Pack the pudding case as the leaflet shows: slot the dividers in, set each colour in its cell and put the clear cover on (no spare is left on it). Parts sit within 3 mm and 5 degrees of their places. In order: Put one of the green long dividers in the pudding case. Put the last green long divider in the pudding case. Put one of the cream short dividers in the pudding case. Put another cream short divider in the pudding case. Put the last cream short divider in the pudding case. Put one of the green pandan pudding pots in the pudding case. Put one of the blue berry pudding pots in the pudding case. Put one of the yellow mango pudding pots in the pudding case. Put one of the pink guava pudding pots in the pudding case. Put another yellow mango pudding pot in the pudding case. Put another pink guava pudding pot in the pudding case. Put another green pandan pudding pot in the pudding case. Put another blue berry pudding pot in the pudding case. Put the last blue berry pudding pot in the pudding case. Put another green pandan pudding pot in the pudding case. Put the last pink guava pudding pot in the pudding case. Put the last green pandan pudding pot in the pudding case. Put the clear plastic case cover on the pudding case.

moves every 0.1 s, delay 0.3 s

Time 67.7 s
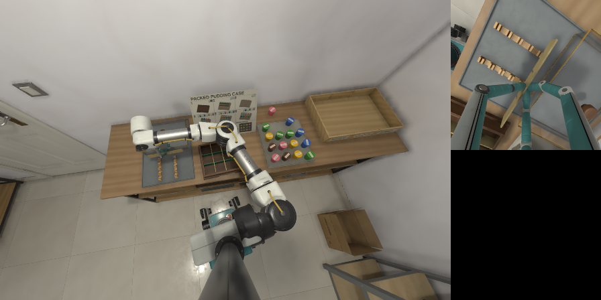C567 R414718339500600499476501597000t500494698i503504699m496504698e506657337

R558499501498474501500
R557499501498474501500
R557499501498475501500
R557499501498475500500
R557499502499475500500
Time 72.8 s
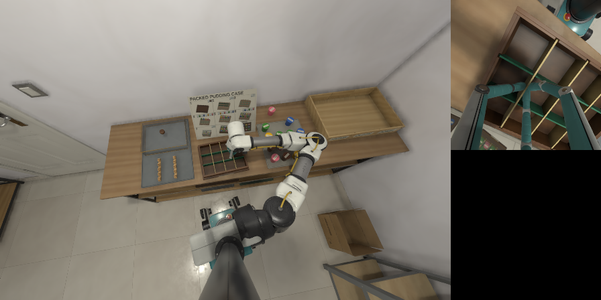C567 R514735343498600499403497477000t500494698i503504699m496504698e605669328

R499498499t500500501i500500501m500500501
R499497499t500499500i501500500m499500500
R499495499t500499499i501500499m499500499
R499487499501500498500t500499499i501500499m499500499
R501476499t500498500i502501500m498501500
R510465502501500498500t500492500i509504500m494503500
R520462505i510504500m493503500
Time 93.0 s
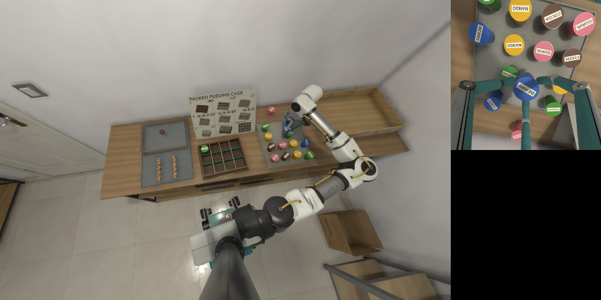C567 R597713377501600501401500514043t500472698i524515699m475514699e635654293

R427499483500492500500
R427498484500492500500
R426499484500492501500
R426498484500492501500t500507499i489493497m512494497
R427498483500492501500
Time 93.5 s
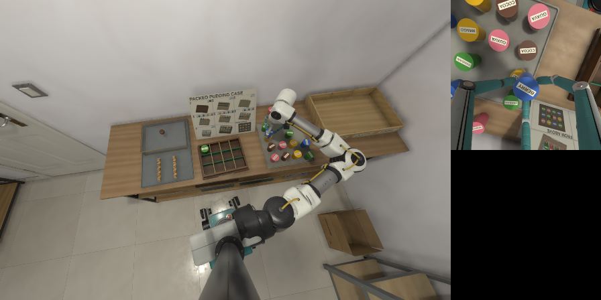C567 R568713371501600500400501504043t500472698i524515699m475514699e629657303

R427498483500492500500e466506537
R427498483500493500500e461505538
R426499483500493500500t500507499i490494498m510495498e457504538
R426499483500493501500t500506499i491494498m509495498
R427499483500492501500i491495498
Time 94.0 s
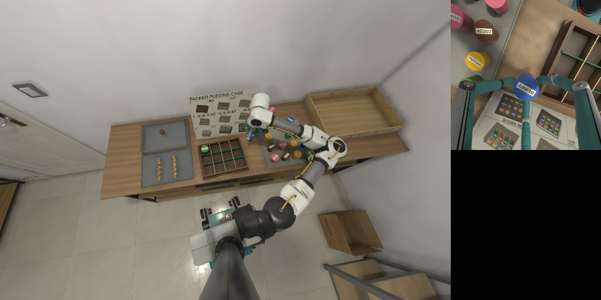C567 R539713365500600500400500493043t500472699i525514699m476514699e618660318

R427498483500492501500t500505499i492496498m507495498
R427498483500492501500i493496498m506496498e444493531
R428500484500493500500t500504499e444490528
R434509485500493500500e447495523
R443520486500494501500e453506517
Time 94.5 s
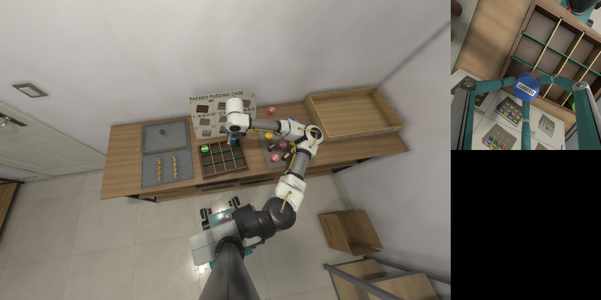C567 R510713359500600500402500482044t500472699i525514699m476514699e598662334

R461531490500496501500t500506499i492496498m508496498
R479535494i491495498m508495498
R492533497m509495498
R498527498m508495498
R500517498i492496498m508496498
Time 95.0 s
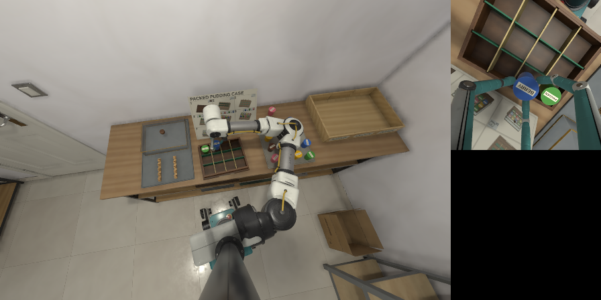C567 R488720354500600500403500474044t500472699i525514699m475514699e578661343

R500508499i493496498
Rt500505499m507496498
hold
hold
hold
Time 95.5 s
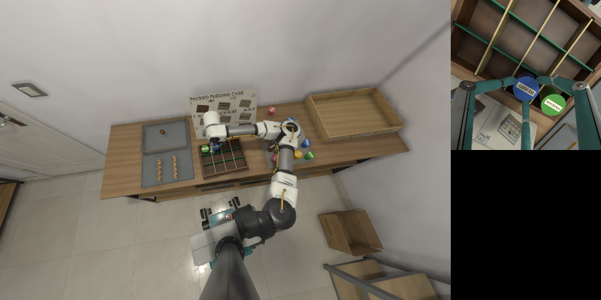C567 R487729353500600500403500474044t500472699i525514699m475514699e577667342

hold
Rt500504499i494497499m506497499
R499498499t500501500i498499500m502499500
R499497499t500499500i501500500m499500500
R499495499t500499500i501500500m499500500
R500486498t500498500i502501500m498501500
R503477499t500498500
R519474500t500495500i504503500m496503500
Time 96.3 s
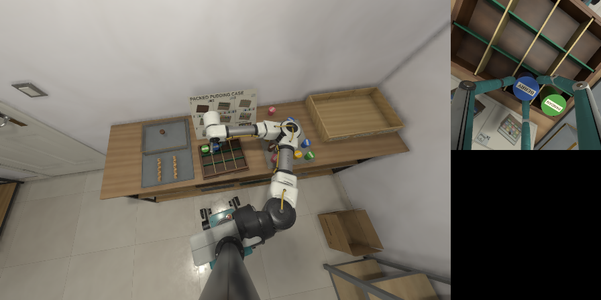C567 R487729353499600500403499474046t500471699i526515699m474514699e577667342

R538477501t500495500
R557485502i503502500m497502500
R567491502500501499500e561492473
R571496502e564493467
R572498503e562493463
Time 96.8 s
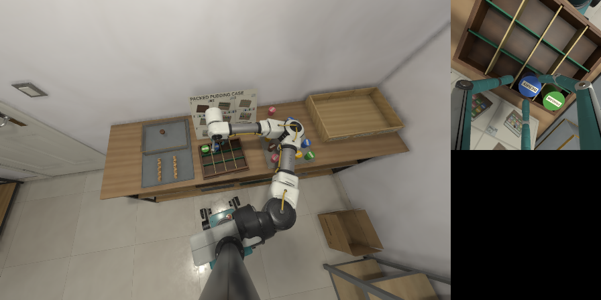C567 R492722354499600500403500474056t500465699i530517699m470517699e582663341

R572499503e560494459
R572499503
R572498502500501500500
R572498502
R572498502
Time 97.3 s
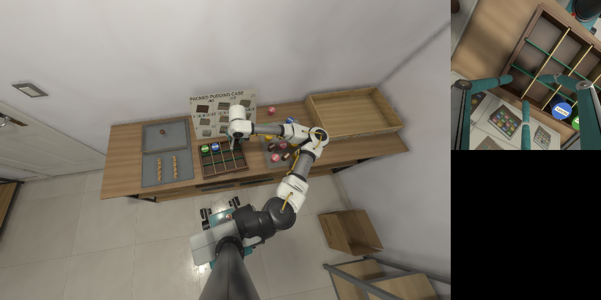C567 R519720356500600500403500475059t500464699i531518699m469518699e606661329

R572499503500501499500
R572498503
R573499503
R573499503
R573498503
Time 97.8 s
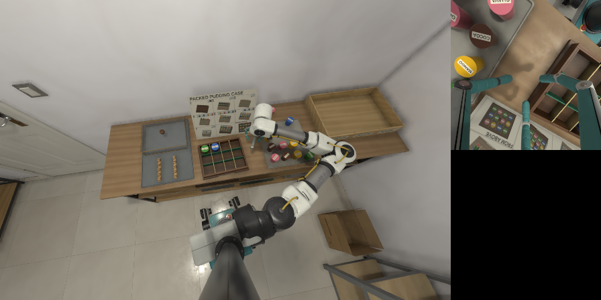C567 R548720358499600500403499476059t500464699i531518699m469518699e626658310

R573498503500501500500
R572498503
R572498503
R572499503501501499500e512494466
R570501502
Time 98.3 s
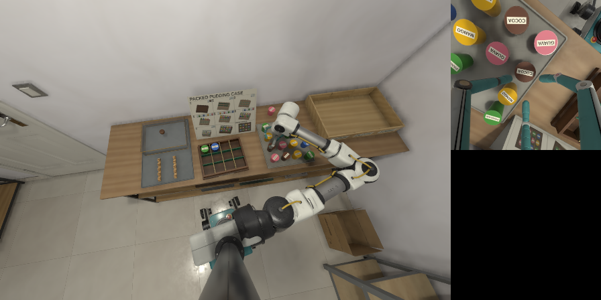C567 R577720360499600500403499476059t500464699i531518699m469518699e637654290

R564504502
R549509501
R533512501
R517510500
hold
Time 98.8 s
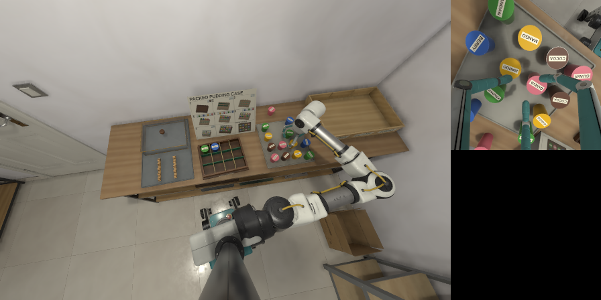C567 R605721362499600500403499477059t500464699i531518699m469518699e641651276

hold
hold
hold
R499507498
R499515498
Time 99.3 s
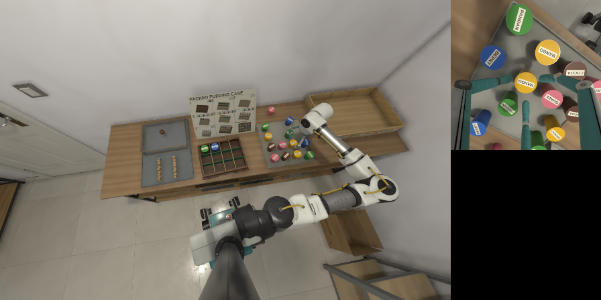C567 R614725362500600500403500477059t500464699i531518699m469518699e642651274

R499520499
R499519499
R499513499
hold
R499501499500500500500
hold
